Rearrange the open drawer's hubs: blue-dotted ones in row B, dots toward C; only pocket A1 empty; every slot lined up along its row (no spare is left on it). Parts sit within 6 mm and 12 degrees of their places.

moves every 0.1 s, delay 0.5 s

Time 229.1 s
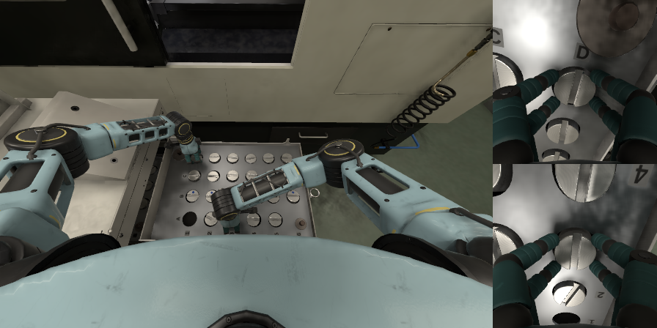C562 R487663278500600500511500401036t519475631i519526631m481526631r481474631e557586297 L441663346500600500478500598035t519525631i519474631m481473631r481526631e404570291 E500562

R523499578e521480509 L529498419499514500500
R525499583 L531499413499515500500
R525499585 L532499411499515500500
R525499586 L532499411499515500500
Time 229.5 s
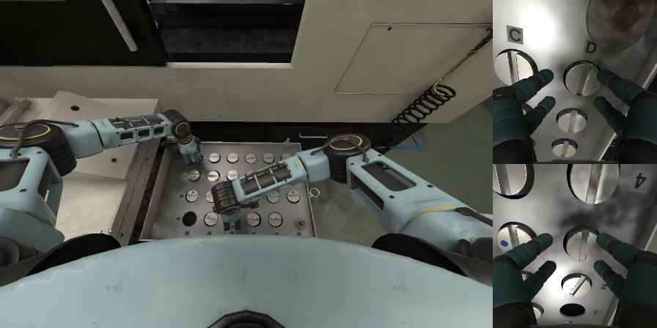C562 R489658287500600500511500401050t519467631i519533631m481533631r481468631e560582299 L445658337500600501485499599049t519533631i519468631m481467631r481533631e400566289 E500562

R525499586 L532500410499515499500
R525499583 L531500413499516499500e507516500
R521499568 L526499428499516499500
R516500550 L519500447499515500500
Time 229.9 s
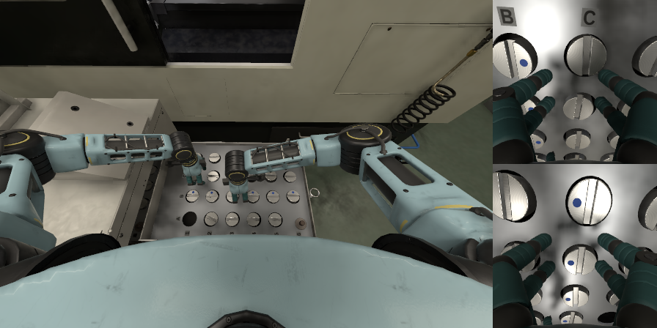C562 R495658311500600499511499401050t519467631i519533631m481533631r481467631e566577302 L453658313499600501499499600050t519533631i519467631m481467631r481533631e394566284 E500562

R510506529 L511505468499513500500
R504512513 L505512484499510500500
R502516504 L502516493
R500516500 L501517497
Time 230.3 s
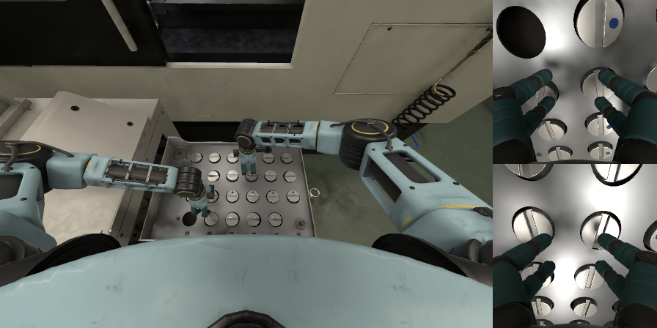C562 R503658338500600499511499401050t519467631i519533631m481533631r481467631e564575303 L463659286500600501517499599050t519533631i519467631m481467631r481533631e395570283 E500562

R500512499 L501512499
hold
hold
hold
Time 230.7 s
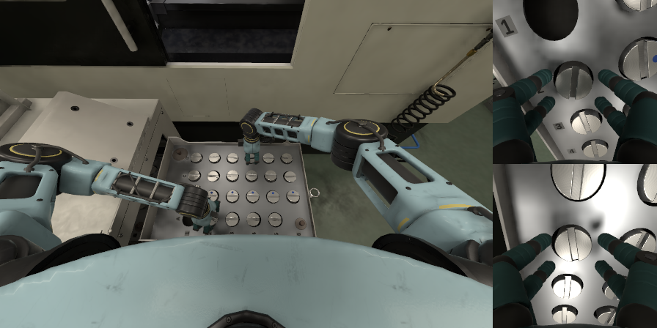C562 R505661346500600499511499401050t519467631i519533631m481533631r481467631e560576302 L466662278500600500529500596050t519533631i519467631m481467631r481533631e398574284 E500562

hold
Rt500505500i500495500m500495500r500505500 Lt500495500i500505500m500505500r500495500
hold
hold
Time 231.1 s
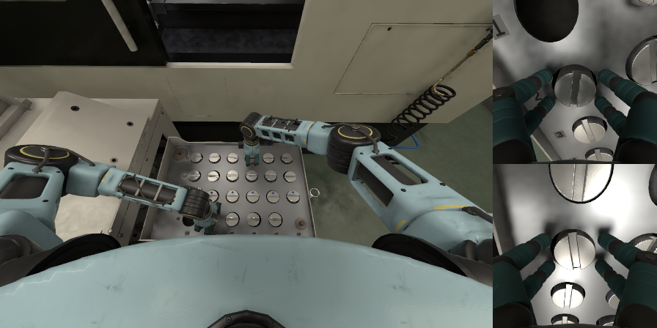C562 R505665346500600500511500401050t519467631i519533631m481533631r481467631e559578302 L466664278500600500530500595050t519533631i519467631m481467631r481533631e398575284 E500562

R501500499t500504500i500495500m500495500r500499500 Lt500495500i500505500m500505500r500495500
Rt500504500i500495500m500495500 Li500505500m500505500r500495500
Rt500504500m500495500 Lt500496500i500505500m500505500r500495500
Rt500499500i500495500m500495500 Lt500496500i500505500m500505500r500495500
Ri500501500m500495500 Lt499500500i500505500m500499500r500501500
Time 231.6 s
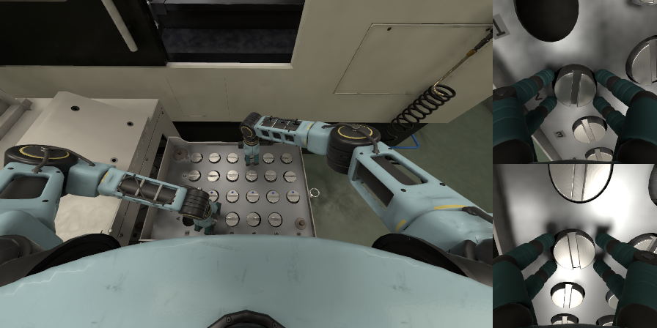C562 R505664346500600500511500401042t519471631i519529631m481530631r481471631e559578302 L466664278500600500530500595042t519529631i519470631m481471631r481530631e398575284 E500562

Rm500495500 Li500501500m500501500r500499500
Ri500501500m500498500 Lt500497500i500505499m500506499r500494499
Rt500503500i500494499m500495499r500505500 Lt500492498i500509497m500511497r500488497
Rt500507499i500488497m500490497r500510498 Lt500491498i500511497m500513497r500487497
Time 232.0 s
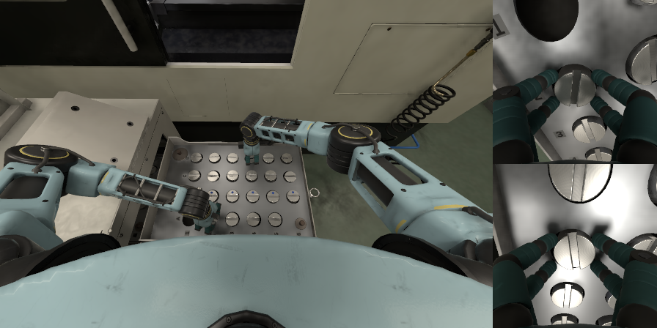C562 R505664346500600500511500401036t519474631i519526631m481526631r481469631e559578302 L466664278500600500530500595034t519525631i519475631m481474631r481527631e398575284 E500562

Rt500508499i500487497m500488497r500512498
Ri500490497
R501499499500502500500r500508499 L500499499500497500500t500494498
R501497500500505500500i500492498 L499498499500492500500
R500496500500509500500t499507498 L499497499500485500500
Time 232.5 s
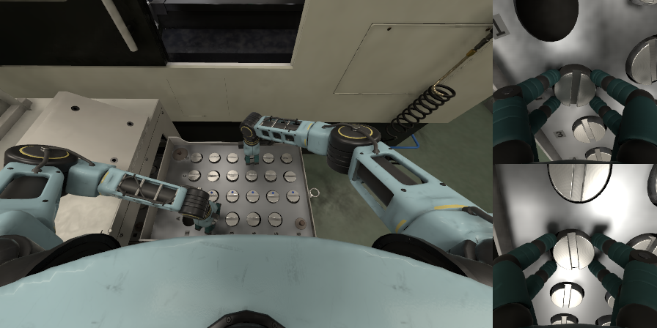C562 R505664346500600500511500401034t519473631i519523631m481523631r481472631e559578302 L466664278500600500530500595030t519524631i519477631m481475631r481526631e398575284 E500562

R500497501500513500500 L499497499501477500500
R500498501500515500500 L499498499501474500500
R500500500500514500500 L499500499500476500500
R500501500500510500500 L499501499500482500500
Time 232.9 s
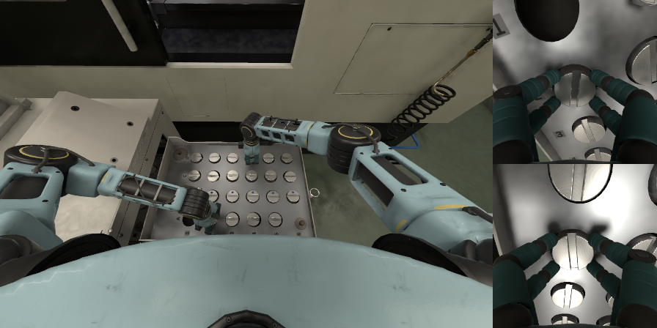C562 R505664346500600500510500400032t519474631i519522630m481522631r481473631e559578302 L466664278500600500527500596030t519523630i519477631m481475631r481525631e398575284 E500562

R500501499500506500500
L500500499
R501499499
hold
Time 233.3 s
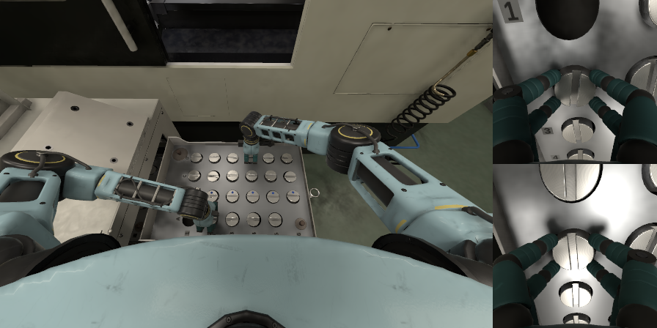C562 R505664346500600500494500400032t519474631i519522630m481522631r481474631e559578302 L466664278500600500501500600030t519523630i519477631m481475631r481525631e396577281 E500562

hold
hold
hold
L502499499
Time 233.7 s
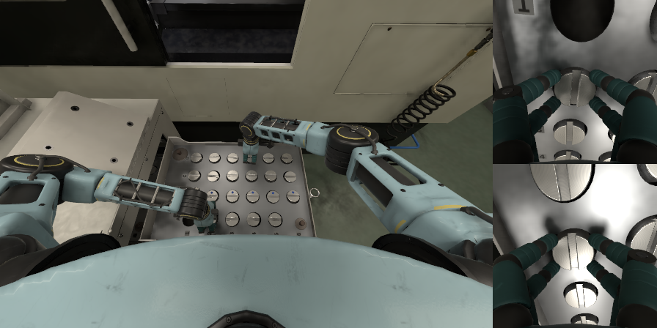C562 R505664346500600500489500401032t519474631i519523630m481522631r481474631e558578301 L465664278500600500492500600030t519523630i519477631m481475631r481525631e396577280 E500562

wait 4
Rt500503499i500496499m500495498r500504499e499496501 L500498499t500497500i500505499m500506499r500494499
R501496499t500499500i500499500m500499500r500500499 L500496499t500499500i500501500m500499500r500501500
R501489499t500498500i500502500m500502500r500498500 L500489499t500502500i500498500m500498500r500502500
R502481499t500496500i500504500m500504500r500496500 L501482500t500504500i500496500m500496500r500504500
